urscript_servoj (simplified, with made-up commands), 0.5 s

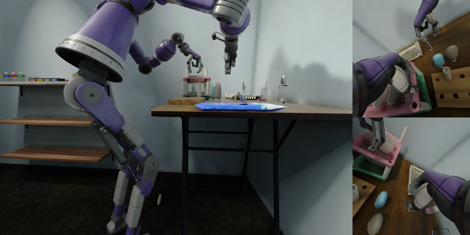R joints 63 58 -39 109 62 -64 8, 517 -232 918, 0 0 -100, 87 50 0, 24, tips 15 27 124, 24 66 125, 7 66 125, -10 40 66. L joints 67 19 -50 118 31 -93 32, 462 -28 936, 0 -1 -100, -85 53 0, 36, tips 15 -21 125, 24 -72 125, 6 -72 126, -10 -40 66. Torso joints 436. Base. Camera -280 -763 806, 62 77 -16, 78 -63 0
right: servoj([1.1037, 1.0175, -0.6886, 1.9087, 1.0905, -1.1156, 0.1413])
right: rq_move(191)
right: set_thumb([0.015, 0.027, 0.124])
right: set_index([0.024, 0.066, 0.125])
right: set_middle([0.007, 0.066, 0.125])
right: set_ring([-0.010, 0.040, 0.066])
left: servoj([1.1738, 0.3247, -0.8710, 2.0614, 0.5344, -1.6158, 0.5562])
left: rq_move(160)
left: set_thumb([0.015, -0.021, 0.125])
left: set_index([0.024, -0.072, 0.125])
left: set_middle([0.006, -0.072, 0.126])
left: set_ring([-0.010, -0.040, 0.066])
set_torso([0.436])
set_base([0.000, 0.000, 0.0000])

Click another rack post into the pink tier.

right: servoj([1.1027, 1.0160, -0.6895, 1.9076, 1.0892, -1.1146, 0.1415])
right: set_index([0.024, 0.067, 0.125])
left: servoj([1.1171, 0.1220, -1.0906, 1.9860, 0.2976, -1.6175, 0.7085])
left: rq_move(159)
left: set_index([0.024, -0.073, 0.125])
left: set_ring([-0.010, -0.040, 0.067])
set_base([0.000, 0.000, -0.0001])
